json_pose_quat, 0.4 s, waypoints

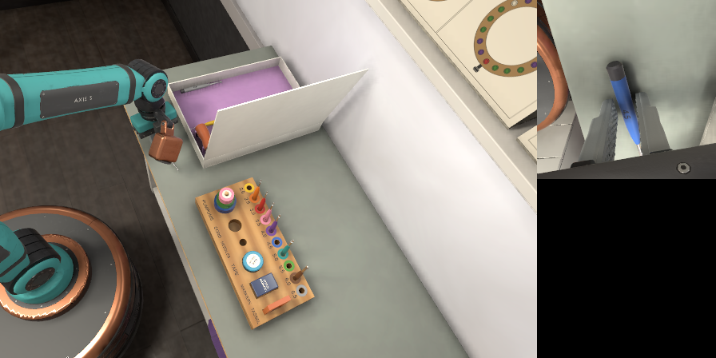R 514 25 794, -2 -19 -98, 100 -7 0, 20. Camera 230 -516 1743, 43 25 -87, 74 -64 18
{"arm": {"position": [0.514, 0.025, 0.794], "rotation": [0.065, 0.727, 0.679, -0.072], "gripper": 0.020}}

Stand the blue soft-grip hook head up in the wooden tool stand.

{"arm": {"position": [0.513, 0.013, 0.796], "rotation": [-0.107, 0.722, 0.673, 0.118]}}
